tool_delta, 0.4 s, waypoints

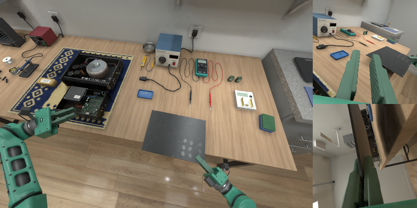R 182 640 89, -64 1 76, 0 100 -1, 3. L -336 473 237, 90 0 43, 43 0 -90, 18. Base. Head 10 60. Camera 698, 0 87 50, 100 0 0

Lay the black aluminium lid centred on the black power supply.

R500419500503500500497 L500500500500500500500 B500500500 E500500
